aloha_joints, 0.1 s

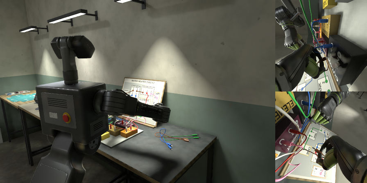R joints 65 23 -84 115 -4 -76 11, 539 -6 163, 83 -36 -44, 44 89 10, 1, tips 20 33 108, 19 53 109, 7 45 63, -10 43 56, -22 42 51. L joints 60 49 -74 83 136 -44 -137, 554 131 76, 64 -46 -61, 50 86 -12, 1, tips 18 -35 106, 19 -56 108, 6 -45 63, -10 -43 56, -22 -42 51. Torso joints 397. Base. Camera -579 -657 564, 87 45 -21, 46 -89 -4
[1.049, 0.856, -1.290, 1.452, 2.368, -0.772, -2.386, 0.01, 0.018, -0.035, 0.106, 0.019, -0.056, 0.108, 0.006, -0.045, 0.063, -0.010, -0.043, 0.056, -0.022, -0.042, 0.051, 1.143, 0.409, -1.473, 2.003, -0.066, -1.328, 0.194, 0.01, 0.020, 0.033, 0.108, 0.019, 0.053, 0.109, 0.007, 0.045, 0.063, -0.010, 0.043, 0.056, -0.022, 0.042, 0.051, 0.397, 0.000, 0.000, 0.000]

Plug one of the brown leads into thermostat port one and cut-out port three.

[1.039, 0.856, -1.287, 1.451, 2.369, -0.771, -2.394, 0.00, 0.019, -0.044, 0.101, 0.021, -0.047, 0.103, 0.006, -0.045, 0.063, -0.011, -0.042, 0.056, -0.022, -0.042, 0.051, 1.143, 0.408, -1.473, 2.003, -0.066, -1.329, 0.194, 0.00, 0.020, 0.042, 0.102, 0.022, 0.039, 0.100, 0.007, 0.044, 0.063, -0.010, 0.043, 0.056, -0.022, 0.042, 0.051, 0.397, 0.000, 0.000, 0.000]
